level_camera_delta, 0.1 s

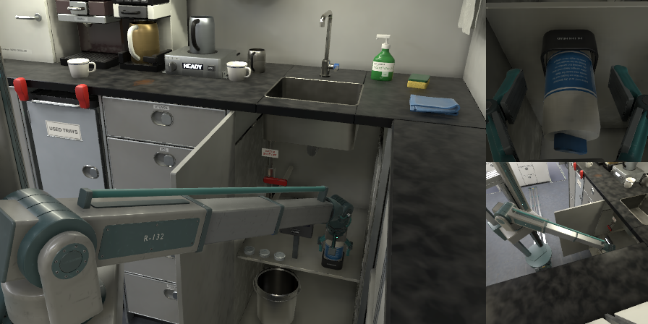R 338 938 1315, 9 94 33, -96 0 27, 80. Base. Camera 1497, 1 41 91, 100 -1 0

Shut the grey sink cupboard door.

R477474448500501500496
